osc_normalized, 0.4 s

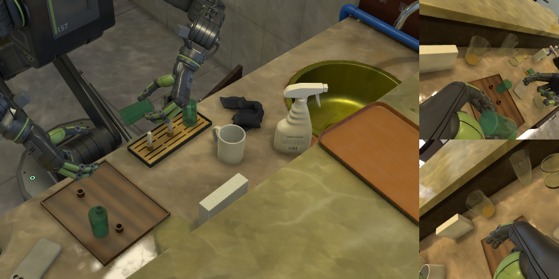R 537 -290 215, 17 89 -42, 80 -38 -47, 71, tips 15 4 125, 23 90 126, 7 89 126, -10 41 66, -21 39 60. L 529 -108 224, -50 -73 -47, -86 33 40, 32, tips 15 -23 124, 24 -70 125, 6 -70 125, -10 -43 56, -22 -42 51. Base. Camera 1336 -747 1153, -48 51 -71, 71 70 2

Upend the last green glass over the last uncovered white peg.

[0.092, -0.058, -0.093, -0.380, -0.053, 0.214, -0.49, 0.000, 0.000, 0.000, 0.000, 0.000, 0.000, 0.000, 0.000, 0.000, 0.000, 0.000, 0.000, 0.000, 0.000, 0.000, -0.073, 0.176, -0.064, 0.275, -0.304, -0.168, 0.64, 0.010, 0.000, 0.000, 0.000, 0.000, 0.000, 0.000, 0.000, 0.000, 0.000, 0.000, 0.000, 0.000, 0.000, 0.000, 0.000, 0.000, 0.000]
